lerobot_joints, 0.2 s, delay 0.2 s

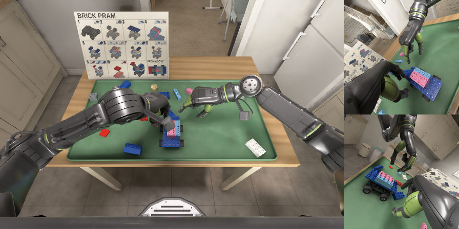R joints 43 42 -53 96 105 -54 -58, 452 -71 91, 3 38 -92, 10 92 38, 40, tips 15 10 125, 15 86 127, 6 44 73, -10 40 65, -21 39 59. L joints 44 31 -58 130 30 -90 46, 402 41 130, 5 -1 -100, -89 46 -5, 31, tips 15 -23 124, 24 -69 126, 7 -69 125, -10 -40 66, -21 -39 59. Torso joints 456. Base. Head 0 55. Camera 96 -1 594, 57 0 -82, 0 -100 0
{"right_j1.pos": 43.0, "right_j2.pos": 42.4, "right_j3.pos": -53.0, "right_j4.pos": 95.6, "right_j5.pos": 104.7, "right_j6.pos": -54.0, "right_j7.pos": -57.6, "right_grip.pos": 41, "right_thumb_x.pos": 15.5, "right_thumb_y.pos": 10.3, "right_thumb_z.pos": 125.5, "right_index_x.pos": 15.3, "right_index_y.pos": 86.3, "right_index_z.pos": 127.3, "right_middle_x.pos": 6.5, "right_middle_y.pos": 43.6, "right_middle_z.pos": 72.7, "right_ring_x.pos": -9.6, "right_ring_y.pos": 40.4, "right_ring_z.pos": 65.2, "right_little_x.pos": -21.1, "right_little_y.pos": 39.2, "right_little_z.pos": 58.7, "left_j1.pos": 44.2, "left_j2.pos": 30.6, "left_j3.pos": -57.6, "left_j4.pos": 129.5, "left_j5.pos": 29.7, "left_j6.pos": -90.2, "left_j7.pos": 45.6, "left_grip.pos": 32, "left_thumb_x.pos": 15.2, "left_thumb_y.pos": -23.3, "left_thumb_z.pos": 124.1, "left_index_x.pos": 23.9, "left_index_y.pos": -68.9, "left_index_z.pos": 125.5, "left_middle_x.pos": 6.6, "left_middle_y.pos": -68.9, "left_middle_z.pos": 125.3, "left_ring_x.pos": -9.9, "left_ring_y.pos": -40.3, "left_ring_z.pos": 65.7, "left_little_x.pos": -21.3, "left_little_y.pos": -38.8, "left_little_z.pos": 59.5, "t1.pos": 455.9, "forward.pos": 0.0, "left.pos": 0.0, "turn_left.pos": 0.0, "pan.pos": 0.0, "tilt.pos": 55.1}

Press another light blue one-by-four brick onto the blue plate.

{"right_j1.pos": 57.9, "right_j2.pos": 32.9, "right_j3.pos": -64.4, "right_j4.pos": 90.4, "right_j5.pos": 72.5, "right_j6.pos": -54.3, "right_j7.pos": -13.8, "right_grip.pos": 57, "right_thumb_x.pos": 14.6, "right_thumb_y.pos": -0.9, "right_thumb_z.pos": 124.4, "right_index_x.pos": 14.4, "right_index_y.pos": 94.0, "right_index_z.pos": 125.1, "right_middle_x.pos": 6.5, "right_middle_y.pos": 43.6, "right_middle_z.pos": 74.1, "right_ring_x.pos": -9.7, "right_ring_y.pos": 40.0, "right_ring_z.pos": 65.9, "right_little_x.pos": -21.2, "right_little_y.pos": 39.3, "right_little_z.pos": 59.5, "left_j1.pos": 33.7, "left_j2.pos": 53.1, "left_j3.pos": -51.4, "left_j4.pos": 127.7, "left_j5.pos": 50.2, "left_j6.pos": -44.1, "left_j7.pos": 10.8, "left_grip.pos": 13, "left_thumb_x.pos": 15.7, "left_thumb_y.pos": -36.7, "left_thumb_z.pos": 121.2, "left_index_x.pos": 22.5, "left_index_y.pos": -56.9, "left_index_z.pos": 123.6, "left_middle_x.pos": 6.1, "left_middle_y.pos": -57.8, "left_middle_z.pos": 122.9, "left_ring_x.pos": -9.9, "left_ring_y.pos": -40.4, "left_ring_z.pos": 65.6, "left_little_x.pos": -21.0, "left_little_y.pos": -38.8, "left_little_z.pos": 59.1, "t1.pos": 456.8, "forward.pos": 0.0, "left.pos": 0.1, "turn_left.pos": 0.0, "pan.pos": 0.1, "tilt.pos": 55.0}
